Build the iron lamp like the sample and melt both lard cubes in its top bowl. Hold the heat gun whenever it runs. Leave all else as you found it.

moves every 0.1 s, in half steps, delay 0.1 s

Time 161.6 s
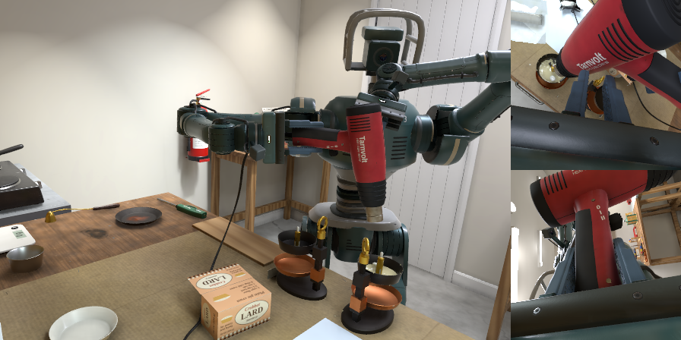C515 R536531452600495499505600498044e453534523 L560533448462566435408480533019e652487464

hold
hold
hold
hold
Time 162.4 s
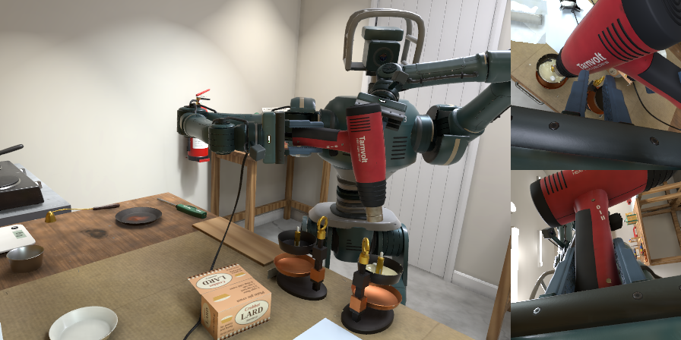C515 R536531452600495499505600498044e453534523 L560533448462566435408480533019e652487464

hold
hold
hold
hold
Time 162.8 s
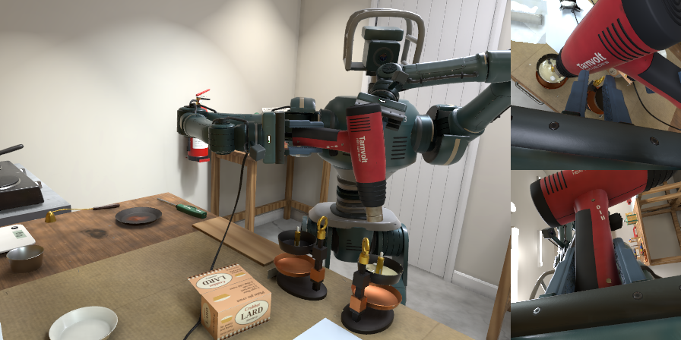C515 R536531452600495499505600498044e453534523 L560533448462566435408480533019e652487464

hold
hold
hold
hold
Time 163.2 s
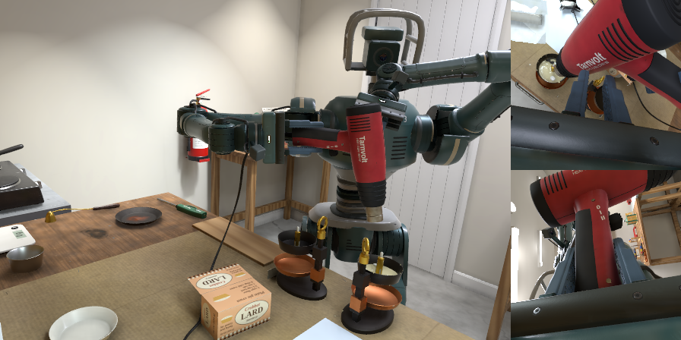C515 R536531452600495499505600498044e453534523 L560533448462566435408480533019e652487464

hold
hold
hold
hold
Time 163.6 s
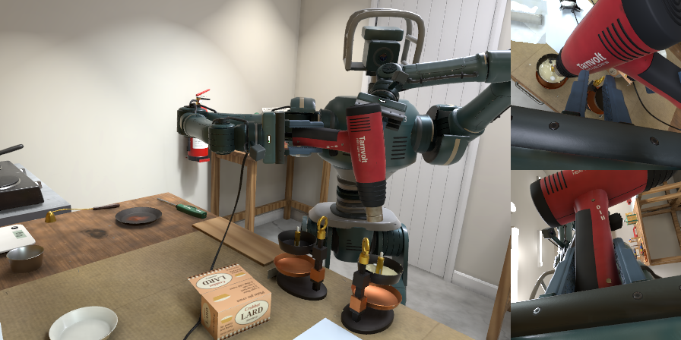C515 R536531452600495499505600498044e453534523 L560533448462566435408480533019e652487464

hold
hold
hold
hold
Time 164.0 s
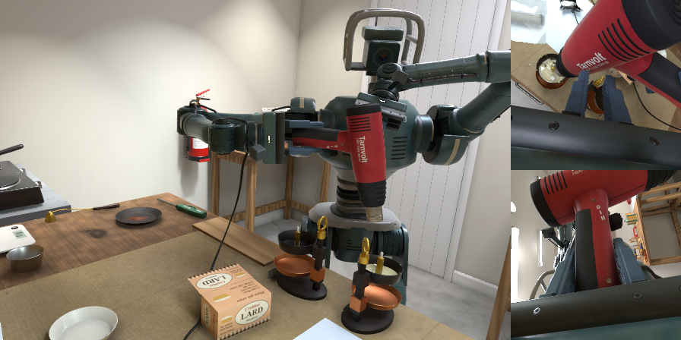C515 R536531452600495499505600498044e453534523 L560533448462566435408480533019e652487464

hold
R497496507
R494496509
hold
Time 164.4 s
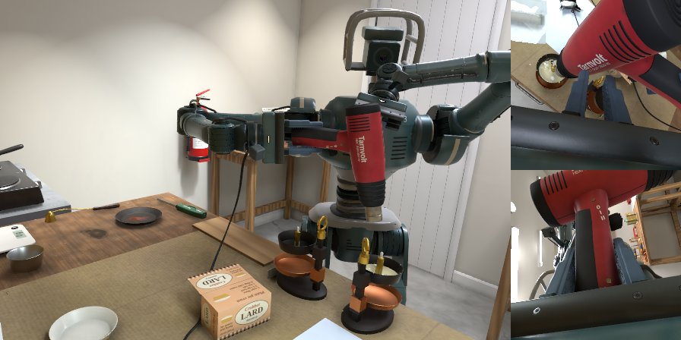C515 R535531453600495499505600498044e453534524 L560533448462566435408480533019e652487464

R499496503
hold
hold
hold
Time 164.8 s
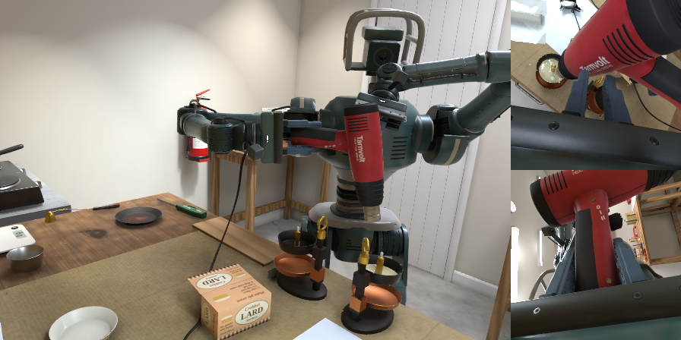C515 R535531453600495499505600498044e453534524 L560533448462566435408480533019e652487464

hold
hold
hold
hold
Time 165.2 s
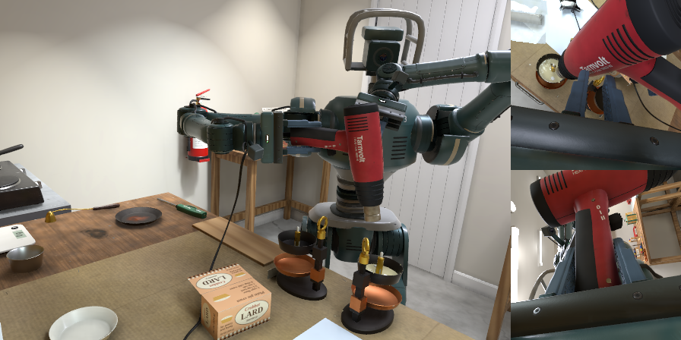C515 R535531453600495499505600498044e453534524 L560533448462566435408480533019e652487464

hold
hold
hold
hold
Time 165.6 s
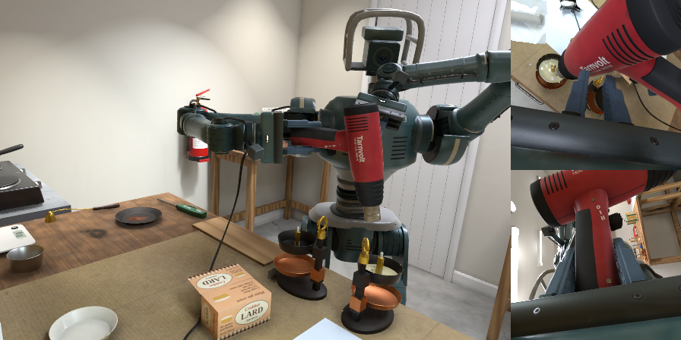C515 R535531453600495499505600498044e453534524 L560533448462566435408480533019e652487464

hold
hold
hold
hold
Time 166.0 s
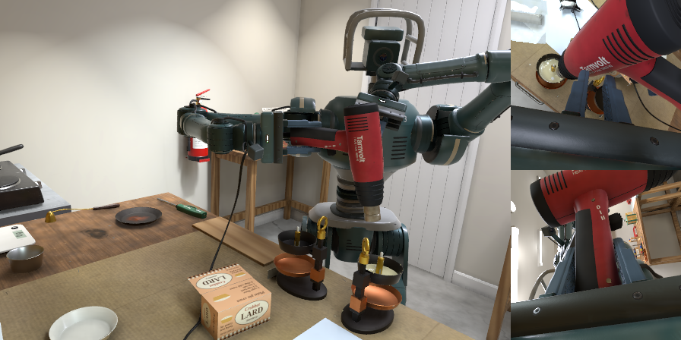C515 R535531453600495499505600498044e453534524 L560533448462566435408480533019e652487464

hold
hold
hold
hold
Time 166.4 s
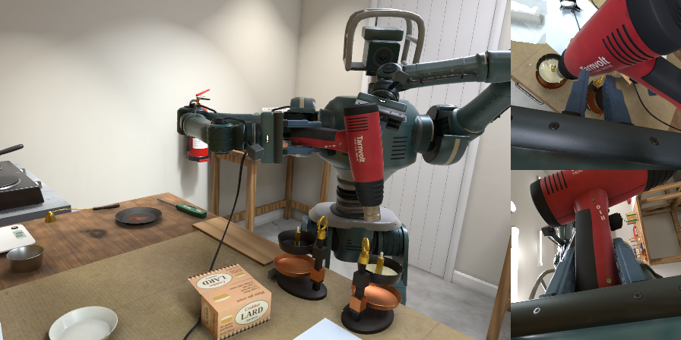C515 R535531453600495499505600498044e453534524 L560533448462566435408480533019e652487464

hold
hold
hold
hold
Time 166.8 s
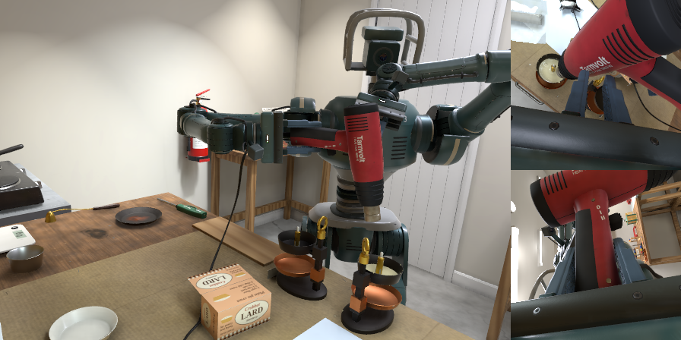C515 R535531453600495499505600498044e453534524 L560533448462566435408480533019e652487464

hold
hold
hold
hold
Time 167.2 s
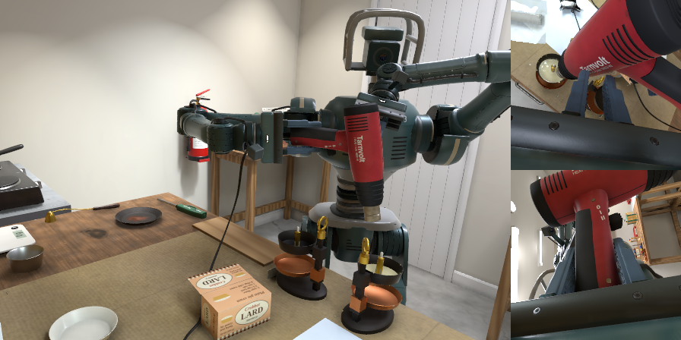C515 R535531453600495499505600498044e453534524 L560533448462566435408480533019e652487464

hold
hold
hold
hold
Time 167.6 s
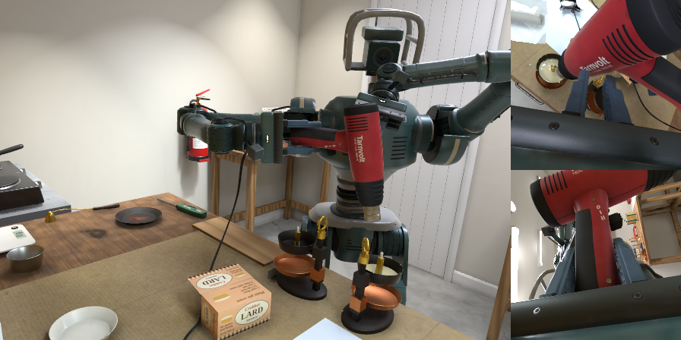C515 R535531453600495499505600498044e453534524 L560533448462566435408480533019e652487464

hold
hold
hold
hold
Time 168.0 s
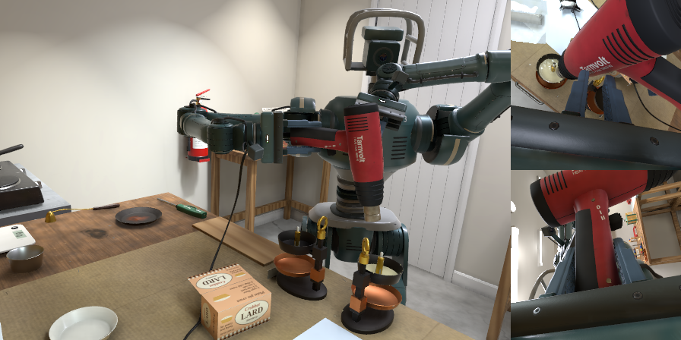C515 R535531453600495499505600498044e453534524 L560533448462566435408480533019e652487464

hold
hold
hold
hold
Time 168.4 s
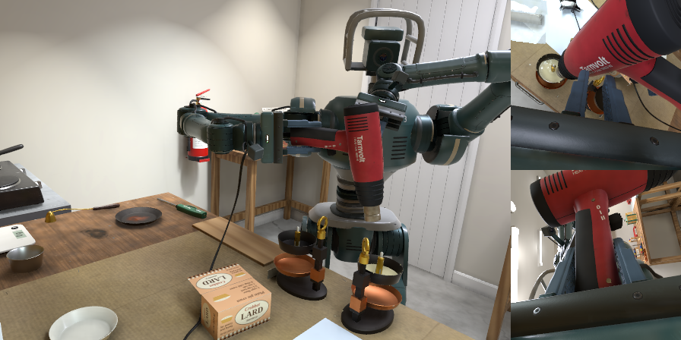C515 R535531453600495499505600498044e453534524 L560533448462566435408480533019e652487464

hold
L492504505493504500500
L482508509483508499500
L472512512475512497500
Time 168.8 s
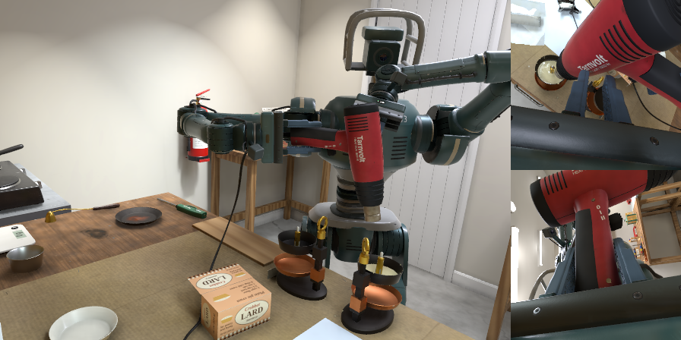C515 R535531453600495499505600498044e453534524 L558534449461562432409482537019e650487464

L468516513468514498500
L465518515466516498500
L463518516466516498500e445488510
L464514513468514498500
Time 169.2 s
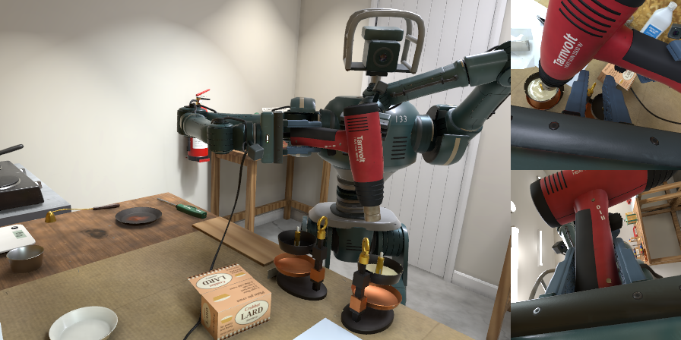C515 R535531453600495499505600498044e453534524 L550538452454545424413494549019e640485466

L466512507473514498500
L469510491480510498500
L473506479490504499500
L477498474
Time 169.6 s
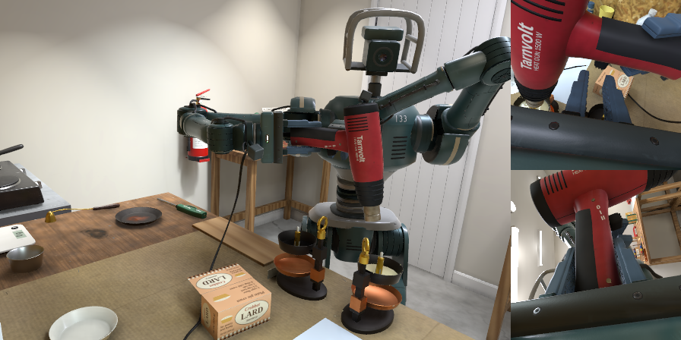C515 R535531453600495499505600498044e453534524 L543540450449534421417503555019e632486466

L481494477
L490494485
hold
hold
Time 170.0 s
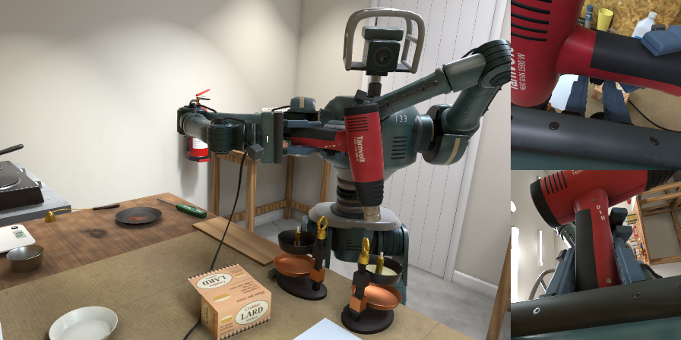C515 R535531453600495499505600498044e453534524 L541539447449534421417503555019e631487465

hold
L508498497
L515498493e515496502
L519500488498500501500e519496500
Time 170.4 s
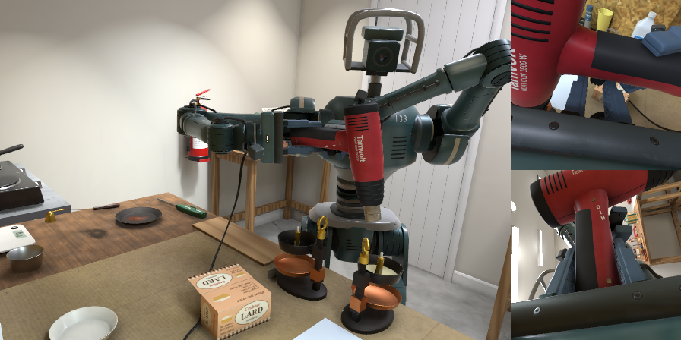C515 R536531453600495499505600498044e453534524 L541539447448534422417503556021e633487465

L522500486
L522498486
L520498487
L515498490
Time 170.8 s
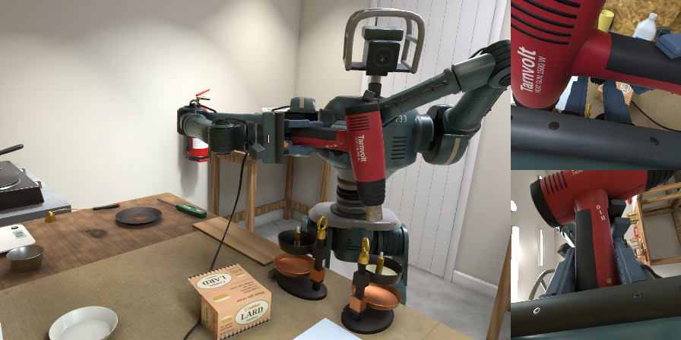C515 R536531453600495499505600498044e453534524 L545539444448533422417503556020e637487465

R497498502
L502502503
L502502511
L512504523
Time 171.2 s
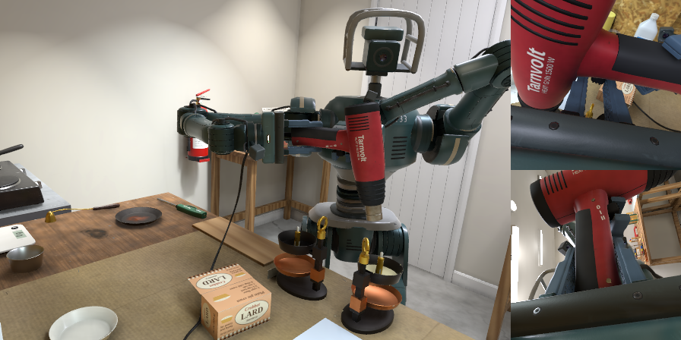C515 R536531454600495499505600498044e453534524 L545539445448533421417503556019e636487465

L522502531502498499500
L527498528509496499500e514488510
L526492519517492501500e524488509
L526488505524488501500e534494502
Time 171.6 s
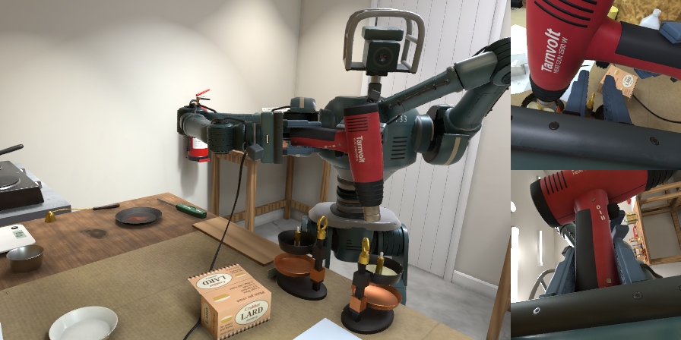C515 R535531454600495499505600498044e453535524 L550539451451538422415500553019e639485466

L527484498530486503500e539498499
L526484493533484503500e541500498
L526484493533484503500
L523486495530488503500
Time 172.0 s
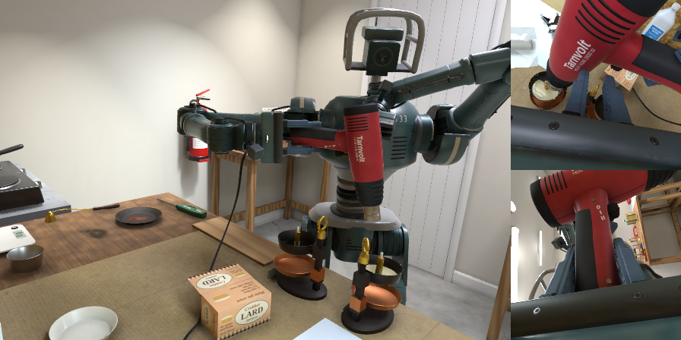C515 R535531453600495499505600498044e453534524 L556535449458555428410486542019e648485466

L518486496524490501500
L514490496519490500500
L509494499513494502500
L504496500
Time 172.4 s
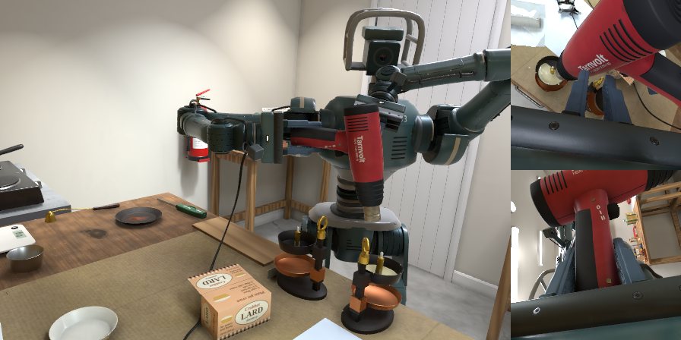C515 R535531453600495499505600498044e453534524 L559533449462565434408480534019e652486465

hold
L500500500500498500500
hold
hold
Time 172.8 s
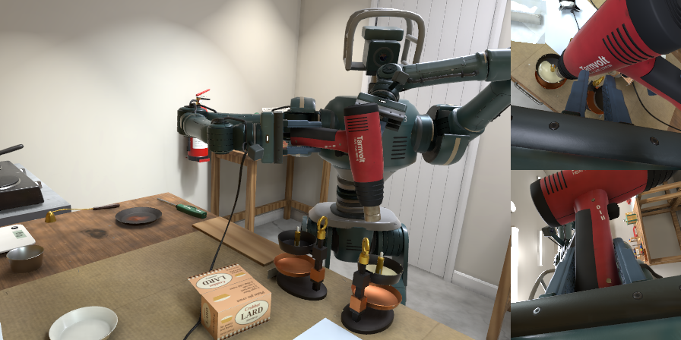C515 R535531453600495499505600498044e453534524 L559533449462565434408479533019e652486465

R487478498496500498500 L522504498500500500540
R472460494494498501500 L545510496500500500540
R458438489492498505500 L563514496500500500539
R449426487491498508500e503476486 L568516495e569514509
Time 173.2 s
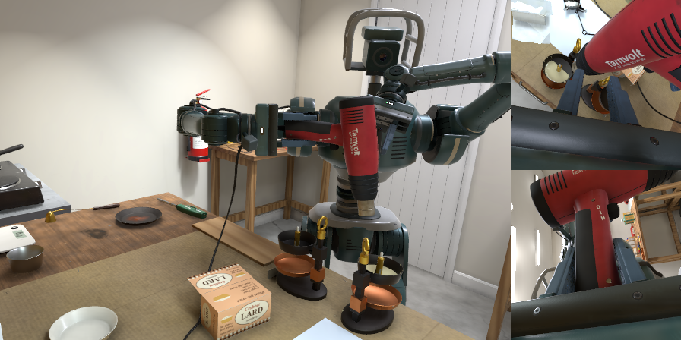C515 R530524452600500500500600496044e453533523 L568535448462565434408479533039e661488465

R442430489489496512500 L556514496
R440446495486496516500 L538510497
R443472503484496517500 L519506500
R445498510484494519500
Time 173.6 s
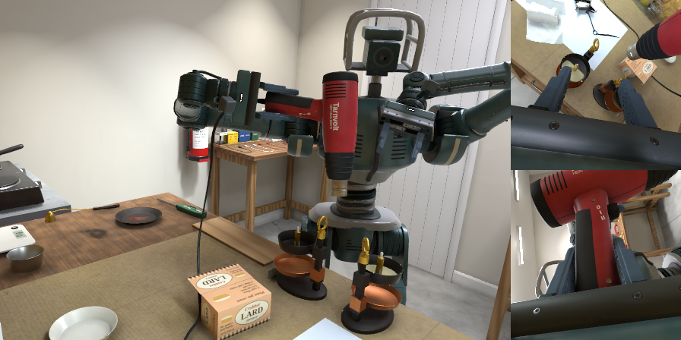C515 R517513451599515503486598488044e454528520 L576537447462565434408479533060e670491467

R449524520483492525500 L501500502
R450544526479492530500 L500500500
R452558530477492531500
R453566531479490530500
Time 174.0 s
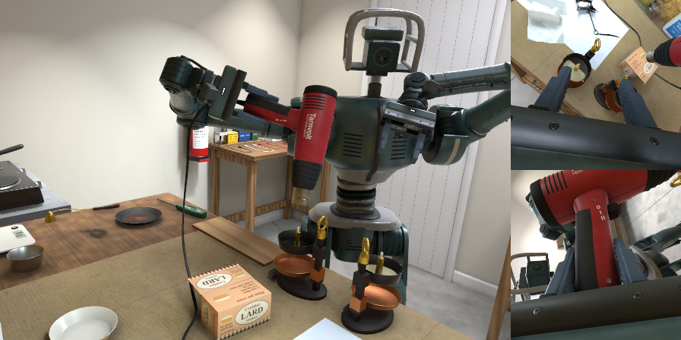C515 R506522456592539505463589474044e454528523 L576537447462565434408479533060e670491467

R455570533480490532500
R455570533480492532500
R455568533480492532500
R453568531480490532500
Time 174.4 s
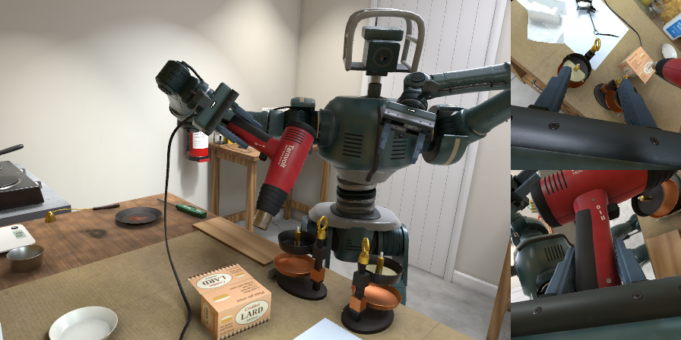C515 R496538463578563504444572460044e453532530 L576537447462565434408479533060e670491467

R453568531480490532500
R453566531480492532500
R452564530478492533500
R452564530480490532500
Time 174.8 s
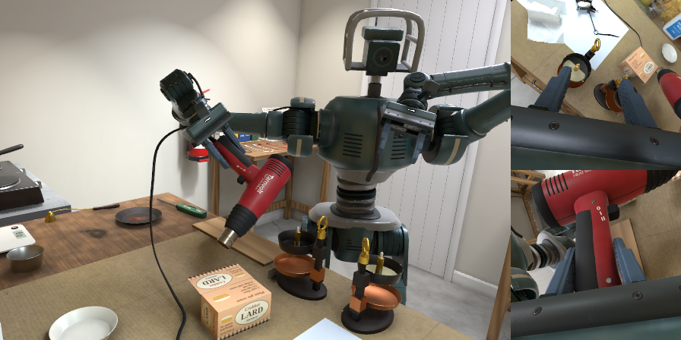C515 R485554470558582498430548447044e453536541 L576537447462565434408479533060e670491467

R452564530480490532500e507528550 Le500500500
R452564530480492532500e512532556
R452562530480492532500e515530554
R451562531480492532500e520530563
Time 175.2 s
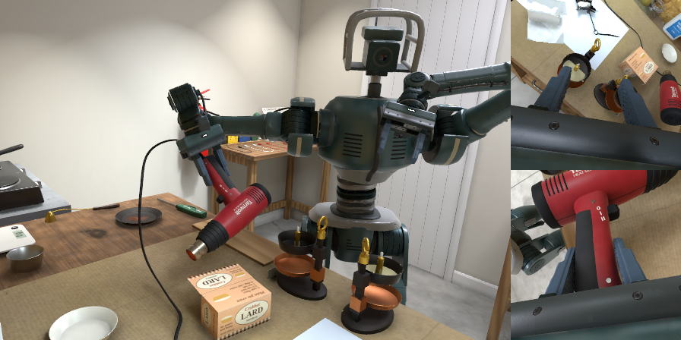C515 R475569476535593489425521437044e455542553 L576537447462565434408479533060e670491467

R451568528478492533500e526532569
R456574525479492527500e530530566
R469580522482494513500e530522559
R482580513485498498500e528522549
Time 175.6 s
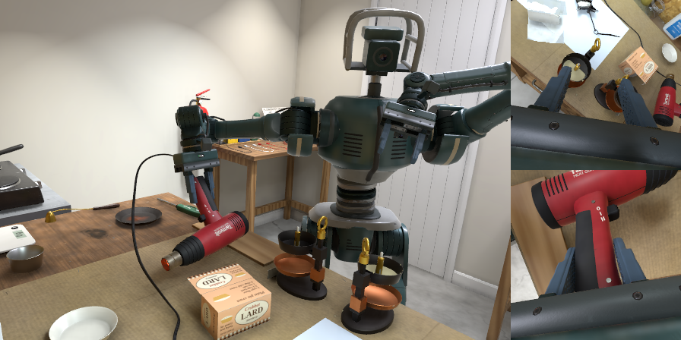C515 R465586481517596478427497432044e461548567 L576538447462565434408479533060e670491467

R487572510479502482500e531528547
R487560510473502472500e535534544
R489550512470502467500e536542539
R492540510470504467500e532542529
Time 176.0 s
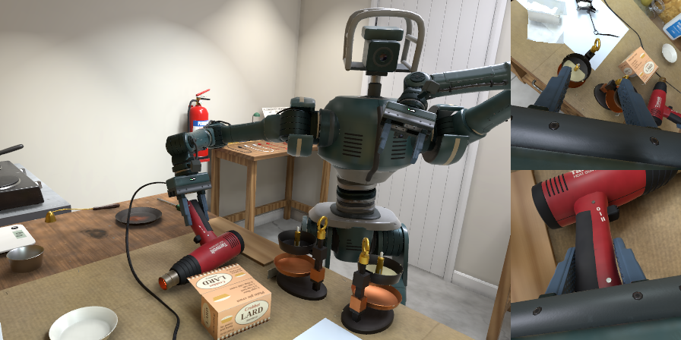C515 R463600484532587463426499433044e467555576 L576537447462565434408479533060e670491467

R493538507470504467500e530542521
R494538506473502468500e525544510
R496538505473502468500e524548501
R498534504474502469500e523552495
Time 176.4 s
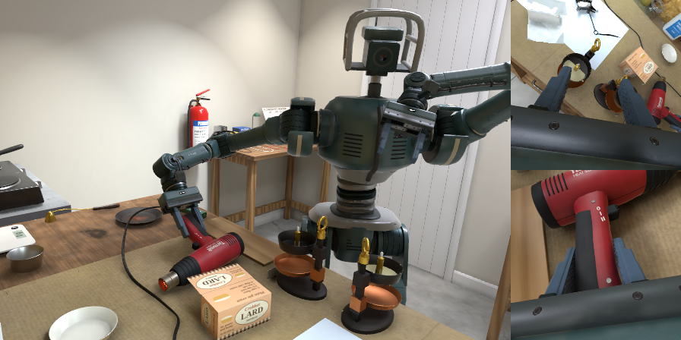C515 R461609485550567445425502434044e474565579 L576537447462565434408479533060e670491467

R501532502478502472500e520548490
R503528501479500473500e516542488
R501520502485500479500e511530488
R500512500492500486500e506518491
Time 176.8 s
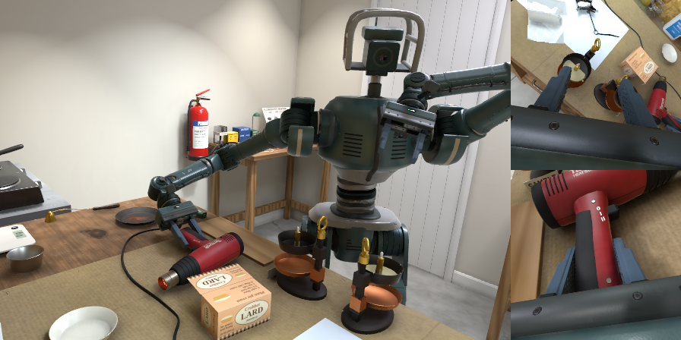C515 R462615486561546435425506434044e477574576 L576537447462565434408479533060e670491467

R502506499e504510495
R502502499499500498500e503504501
Re501500502
hold
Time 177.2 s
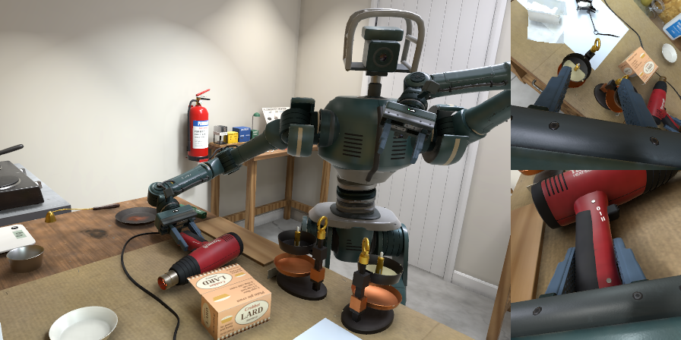C515 R462616485561544434425506434044e477575576 L576537447462565434408479533060e670491467

hold
hold
hold
hold
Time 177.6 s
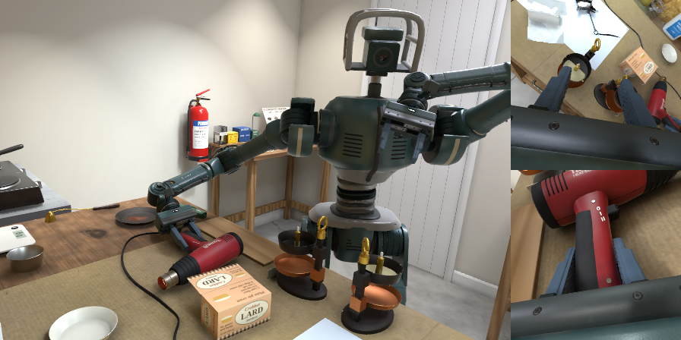C515 R462616485561544434425506434044e477575576 L576537447462565434408479533060e670491467

L499500498
hold
hold
hold
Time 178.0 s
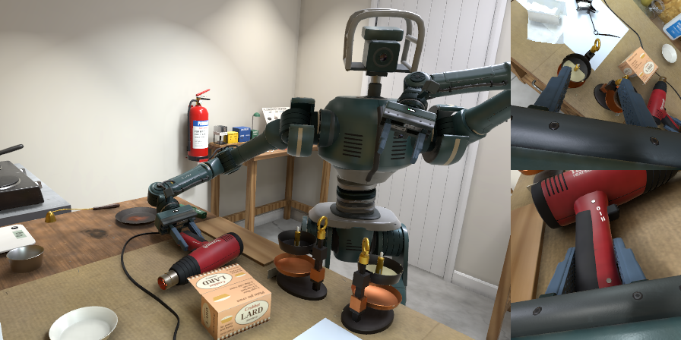C515 R462616485561544434425506434044e477575575 L576537447462565434408479533060e670491467

R500500500504500502522
hold
hold
hold
